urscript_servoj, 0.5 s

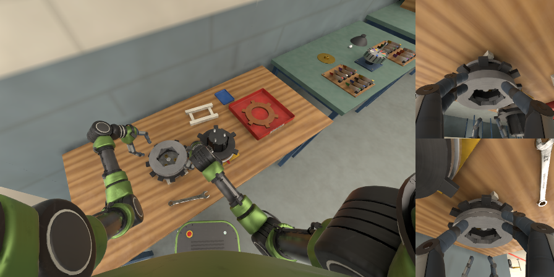R joints -39 -3 107 -20 -61 -121, 457 81 942, 11 38 -92, -99 15 -6, 58, tips 0 -38 145, 12 37 146, -12 37 147. L joints 26 12 90 46 -88 139, 529 313 942, -12 -37 -92, 90 -44 5, 58, tips 0 38 145, 12 -37 146, -12 -37 147. Torso joints 728. Base. Camera 102 -1 1718, 52 -2 -85, -3 -100 0
servoj([-0.6816, -0.0453, 1.8739, -0.3573, -1.0628, -2.1197]) # right
rq_move(138) # right
set_thumb([0.000, -0.038, 0.145]) # right
set_index([0.012, 0.037, 0.146]) # right
set_middle([-0.012, 0.037, 0.147]) # right
servoj([0.4621, 0.2128, 1.5660, 0.8033, -1.5294, 2.4342]) # left
rq_move(138) # left
set_thumb([0.000, 0.038, 0.145]) # left
set_index([0.012, -0.037, 0.146]) # left
set_middle([-0.012, -0.037, 0.147]) # left
set_torso([0.728])
set_base([0.000, 0.000, 0.0000])

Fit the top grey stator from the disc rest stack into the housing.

servoj([-0.6812, -0.0493, 1.7696, -0.3737, -0.9611, -2.0852]) # right
set_thumb([0.000, -0.037, 0.145]) # right
set_index([0.012, 0.038, 0.146]) # right
set_middle([-0.012, 0.037, 0.146]) # right
servoj([0.4571, 0.2044, 1.4653, 0.8085, -1.4507, 2.3589]) # left
rq_move(137) # left
set_index([0.012, -0.037, 0.147]) # left
set_middle([-0.012, -0.037, 0.146]) # left
set_base([0.000, 0.000, 0.0002])
